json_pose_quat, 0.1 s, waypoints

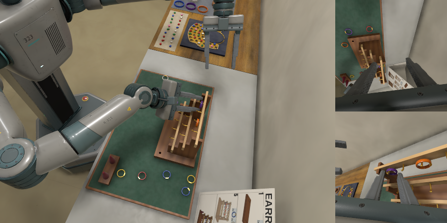R 763 68 179, 59 62 -51, 16 -71 -68, 35. L 782 194 281, 34 -46 -82, 92 34 20, 82. Base. Camera 826 -407 828, -19 50 -84, 89 45 7
{"right": {"position": [0.763, 0.068, 0.179], "rotation": [0.375, -0.868, 0.049, -0.321], "gripper": 0.035}, "left": {"position": [0.782, 0.194, 0.281], "rotation": [0.286, 0.569, 0.766, -0.084], "gripper": 0.082}, "base": [0.000, 0.000, 0.000]}

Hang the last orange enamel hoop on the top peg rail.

{"right": {"position": [0.747, 0.055, 0.189], "rotation": [0.372, -0.870, 0.049, -0.321]}, "left": {"rotation": [0.285, 0.569, 0.767, -0.088]}, "base": [0.000, -0.001, 0.000]}
